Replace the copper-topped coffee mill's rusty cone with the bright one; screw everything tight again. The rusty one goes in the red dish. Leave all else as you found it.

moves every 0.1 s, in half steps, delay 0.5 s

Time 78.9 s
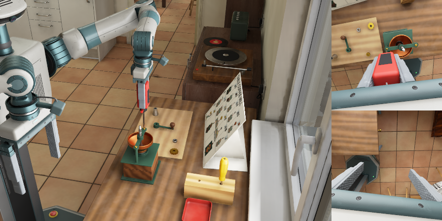C532 R423658423500600500464500407128e341587401 L480696567499600500479500402042e478629652

hold
hold
hold
L496508502500504500500
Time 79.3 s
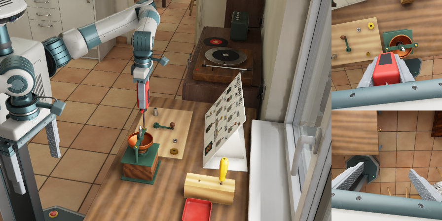C532 R423658423500600500464500407128e341587401 L480696567499600500480500402042e478629652

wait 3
L497508503500498500500
L499508502500492500500
L499508502499490502500
hold
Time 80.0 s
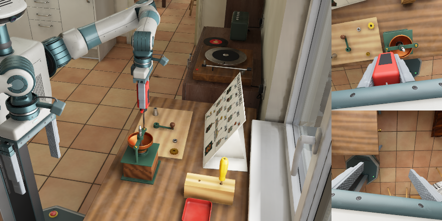C532 R423658423500600500464500407128e341587401 L479696567500600500481500402042e478629652

hold
hold
hold
L496508502500500500500
hold
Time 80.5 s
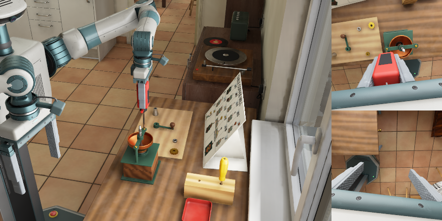C532 R423658423500600500464500407128e341587401 L479696567500600500484500401042e478629652

hold
hold
hold
hold
hold
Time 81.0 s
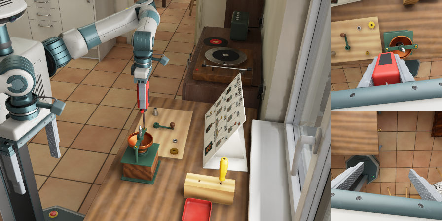C532 R423658423500600500464500407128e341587401 L480696567499600500485500401042e478629652

hold
hold
hold
hold
hold
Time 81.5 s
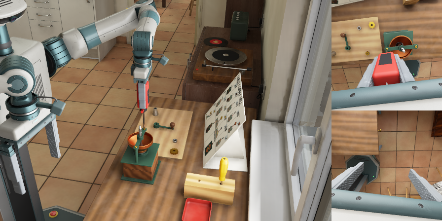C532 R423658423500600500464500407128e341587401 L479696567500600500485500401042e478629652

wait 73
L499504502499494502500
L499496502500488500500
L499482502
L497468500500492500500
L496460502
L496462502
L496474502
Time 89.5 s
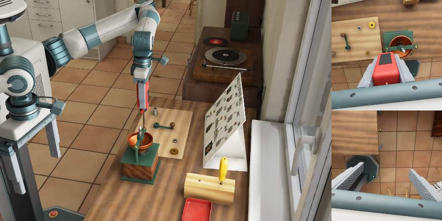C532 R423658423500600500464500407128e341587401 L479696567500600500486500401042e478629652

hold
hold
hold
hold
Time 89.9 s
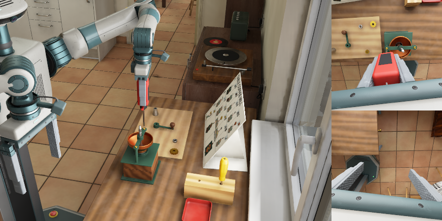C532 R423657423500600500464500407128e341587401 L479692567499600500491500400042e477627652

hold
L511492491e505490488
L526488475
L556488450
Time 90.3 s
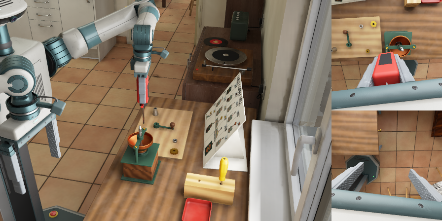C532 R423658423500600500464500407128e341587401 L479690567499600500491500400042e477626652

L579492428500500497500
L599496411
L607496405e544494396
L610496402e541494390
L611496400e538496385
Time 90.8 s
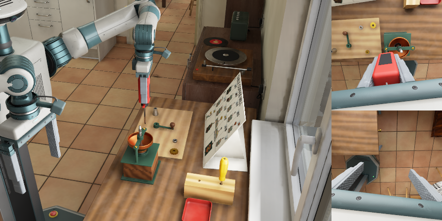C532 R423657424500600500464500407128e341587401 L482689565499600500491500400042e477625651

L611498400e535502382
L611500400e531508377
L610512402e527514376
L606530406
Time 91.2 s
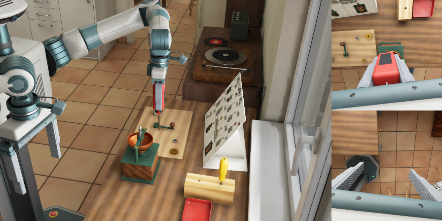C532 R423658423500600500464500407128e341587401 L498689551499600501491501400042e484624637

L594558417
L580586431
L558612450
L539624467
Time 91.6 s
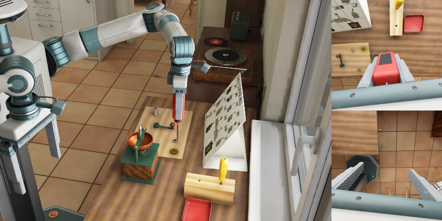C532 R423658423500600500464500407128e340587401 L516689535499600501491500400042e490624619

L520610483
L508584494
L501546498
L497520503
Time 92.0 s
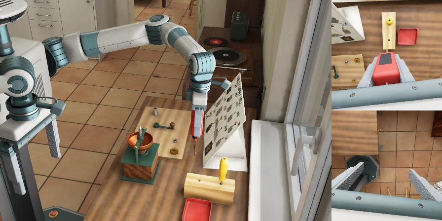C532 R423658423500600500464500407128e340587401 L531699522499600501491500400042e493629600

hold
hold
hold
hold
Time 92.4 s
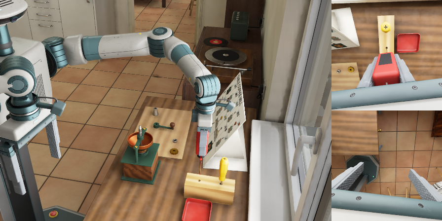C532 R423658423500600500464500407128e340587401 L535716518500600500491500400042e495640594

L500504503500514503500
L500512503500524503500
L500526503500524503500
L499540502
L499556502
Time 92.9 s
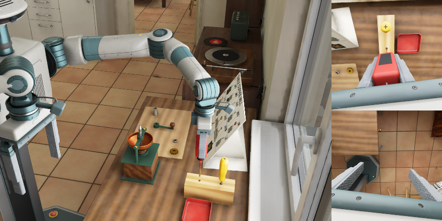C532 R423658423500600500464500407128e340587401 L535718518500600500491500400042e496641594

L497568503
L497574503
L499568502
L497554503
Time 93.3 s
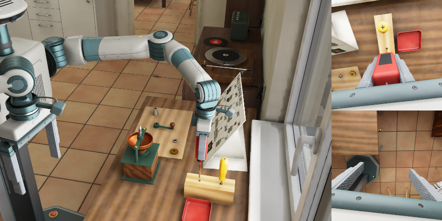C532 R423658423500600500464500407128e340587401 L535721519499600500480500402042e496643594

L499536502
L497518503
hold
hold
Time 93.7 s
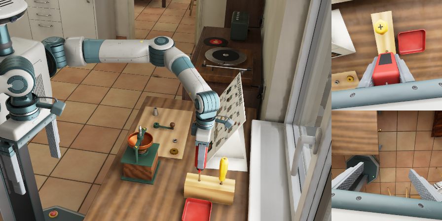C532 R423658423500600500464500407128e340587401 L535732519499600501479500402042e496649593

hold
L499498502500500500540
L499498502500500500540
L497500503500500500530
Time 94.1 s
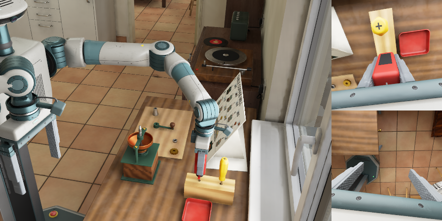C532 R423658423500600500464500407128e340587401 L535738518499600501479500402042e496653592

L497500503
hold
hold
hold
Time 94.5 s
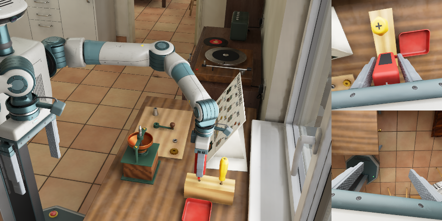C532 R423658423500600500464500407128e340587401 L535738518499600500479500402075e496653592

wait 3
L499500502
L497508503
L497516503498502499500
L497524503
L497526503
L496520502
L498510506
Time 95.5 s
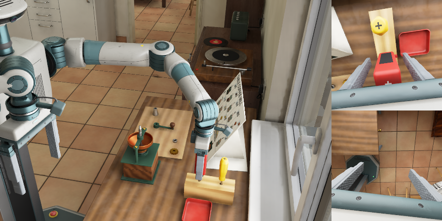C532 R423658423500600500464500407128e340587401 L535739518499600501479500402090e496654592

L501502517
L506498534
L507498538e501494524
L506498534
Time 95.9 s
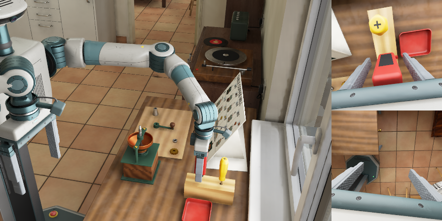C532 R423658423500600500464500407128e340587401 L535742519499600500479500402090e496655592

L505498522
L501498511
L495496490
L491492474
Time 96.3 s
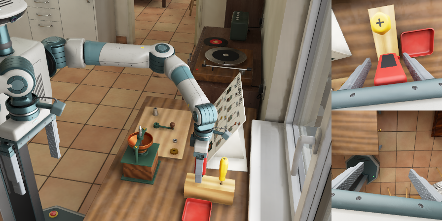C532 R423658423500600500464500407128e340587401 L535744520499600500478500402090e496656594

L489478467
L492464469
L494466482
L497478492
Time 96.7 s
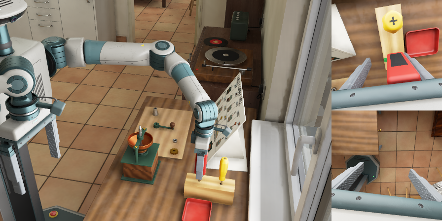C532 R423658423500600500464500407128e340587401 L536744524500600500478500402090e496655597

hold
hold
hold
L499498502500500500460
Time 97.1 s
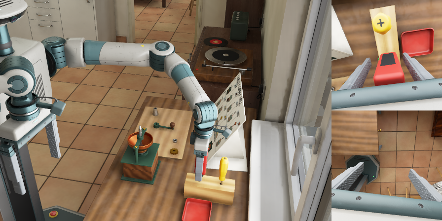C532 R423658423500600500464500407128e340587401 L535741520499600500478500402090e496654594

L497498503500500500460
L497498503500500500460
L497498503500500500478
hold
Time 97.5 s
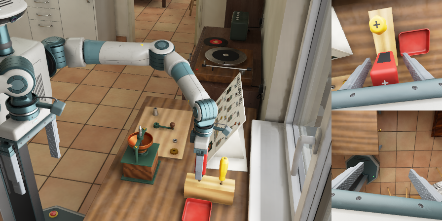C532 R423658423500600500464500407128e340587401 L535739519499600500478500402090e496653593

hold
hold
hold
L499482502
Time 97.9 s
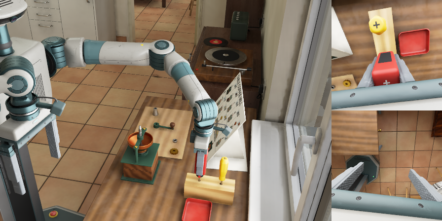C532 R423658423500600500464500407128e340587401 L535739519499600500478500402041e496653593

L499460502
L499422502
L499388502
L496362505
L492352506
L486352514
L476356522
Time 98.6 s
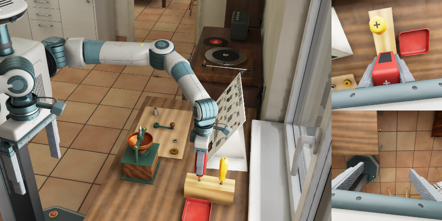C532 R423658423500600500464500407128e340587401 L535737519499600500478500402042e496652593

L459366539
L441382554e484432562
L421406572e481444587
L406434583e478456600
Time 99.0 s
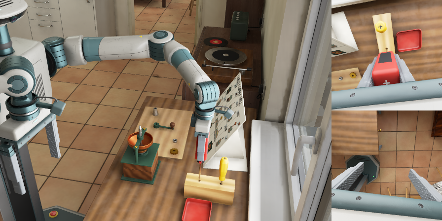C532 R423658423500600500464500407128e340587401 L534718519500600500478500402042e496642595

L397462593
L391482597
L389492600
L387496598
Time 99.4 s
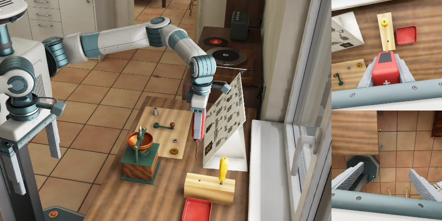C532 R423658423500600500464500407128e340587401 L529697523500600500478500402042e494630601

L386498600
L387498598e461500601
L389498597
L393498592
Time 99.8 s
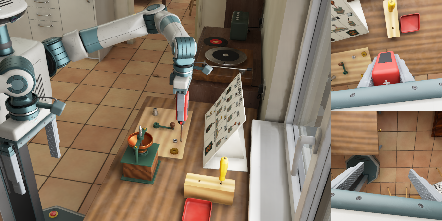C532 R423658423500600500464500407128e340587401 L514688537500600500478500402042e490624619

L411500577
L432500558
L460498534
hold
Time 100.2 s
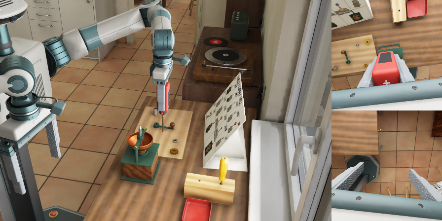C532 R423658423500600500464500407128e340587401 L496688552501600500478500402042e484624637

hold
L496498502
hold
hold
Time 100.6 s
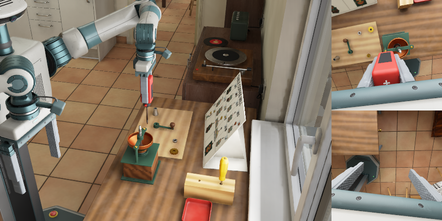C532 R423657424500600500464500407128e341587401 L481688565500600500478500402042e478625650

hold
L497506500500500497500
L494514500
L494524500
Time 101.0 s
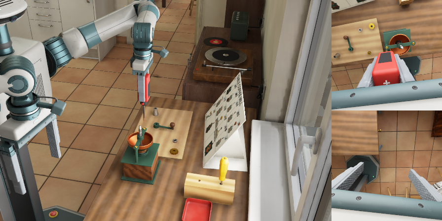C532 R423658423500600500464500407128e341587401 L479688567499600500478500402042e477625652

L494528500
L497528500498498499500
L497528500
L499524502
L497520500e503506497
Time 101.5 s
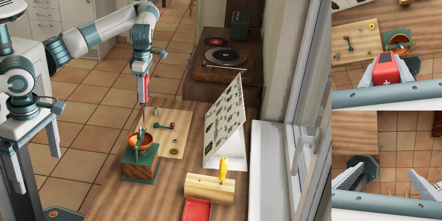C532 R423658423500600500464500407128e341587401 L479690567500600500478500402042e477626652

hold
L497510500500502500500
hold
hold
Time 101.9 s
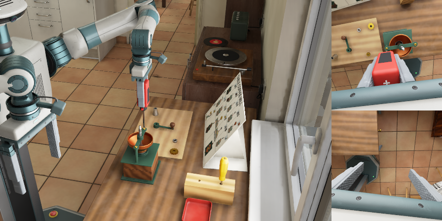C532 R423658423500600500464500407128e341587401 L479695567501600500479500402042e477628652

hold
hold
hold
hold
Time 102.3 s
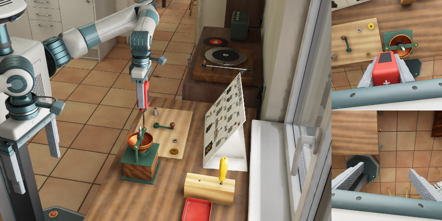C532 R423658423500600500464500407128e341587401 L479696567502600500480500402042e477628652

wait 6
L499508502499496502500
L499508502499490502500
hold
hold
L497508500498496499500
hold
hold
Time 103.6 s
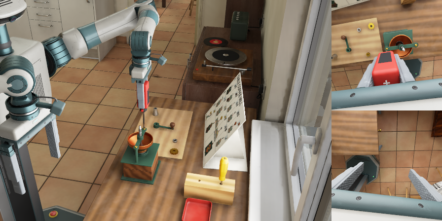C532 R423658423500600500464500407128e341587401 L479696567501600500481500402042e478628652

L499508502
hold
hold
hold
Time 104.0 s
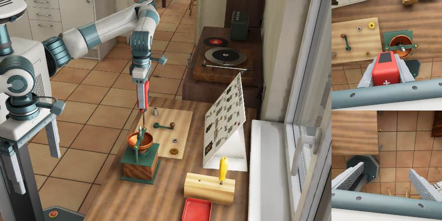C532 R423658423500600500464500407128e341587401 L479696567501600500484500401042e477628652

hold
hold
hold
hold
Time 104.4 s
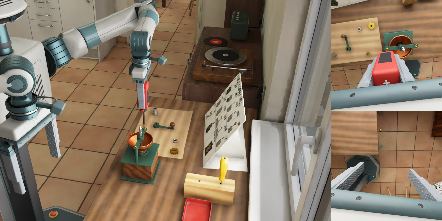C532 R423658423500600500464500407128e341587401 L479696567501600500483500401042e478628652

hold
hold
hold
hold
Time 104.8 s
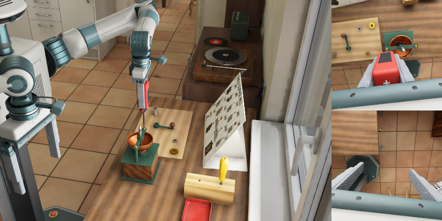C532 R423658423500600500464500407128e341587401 L479696567501600500484500401042e478628652

hold
hold
hold
hold
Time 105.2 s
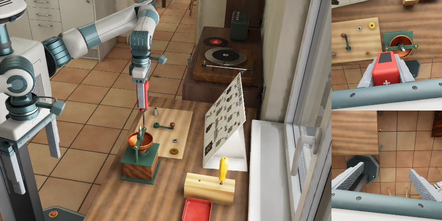C532 R423658423500600500464500407128e341587401 L479696567501600500485500401042e477628652

hold
hold
hold
hold
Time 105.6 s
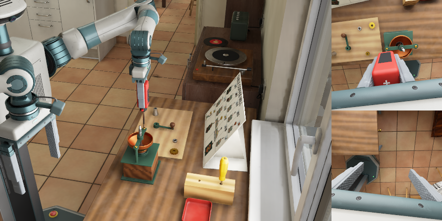C532 R423658423500600500464500407128e341587401 L479695567502600500485500401042e477628652

hold
hold
hold
hold
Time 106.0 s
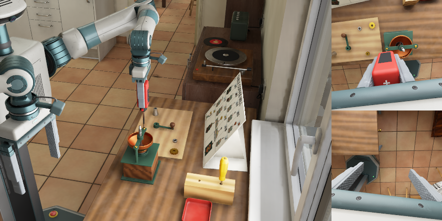C532 R423658423500600500464500407128e341587401 L479695567502600500485500401042e477628652

hold
hold
hold
hold
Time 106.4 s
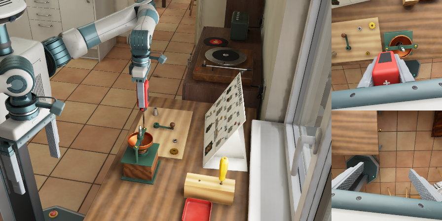C532 R423658423500600500464500407128e341587401 L479695567502600500485500401042e477628652

L499508502
L499496502
L499482502
L496468499
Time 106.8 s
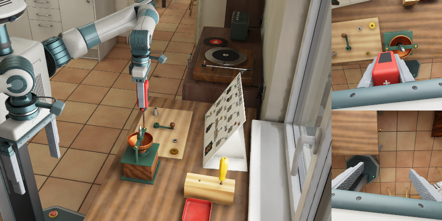C532 R423658423500600500464500407128e341587401 L479695567502600500485500401042e477628652

L484458491499500502500
L464460480
L441472458502500501500e517460449
L427484435
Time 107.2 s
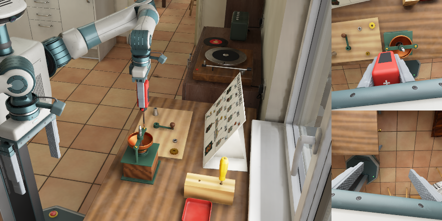C532 R423658423500600500464500407128e341587401 L479695567501600500485500401042e477628652

L436494409
L457496393
L494496387
L521496392
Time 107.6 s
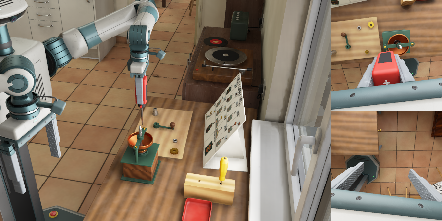C532 R423657423500600500464500407128e341587401 L476689565501600499485499401042e477626651

L533498415
L531498442e514498446
L519498469e506498471
Le502498488
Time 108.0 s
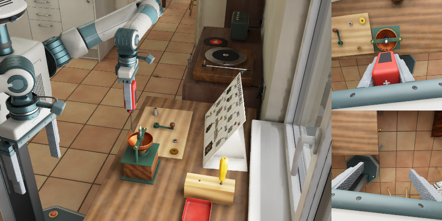C532 R423658423500600500464500407128e341587401 L467688551501600501485501401042e482619636

hold
hold
hold
L500504503
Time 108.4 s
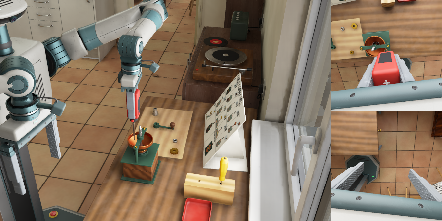C532 R423658423500600500464500407128e341587401 L472688537500600501485501401042e487617621

L500512503
L499522504
L497528503
L499528502
L499526502
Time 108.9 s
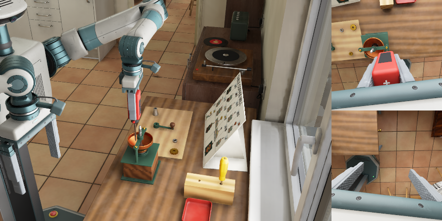C532 R423658423500600500464500407128e340587401 L473689536500600500485500401042e487617620

L499522502
L499520502
L497514503
hold
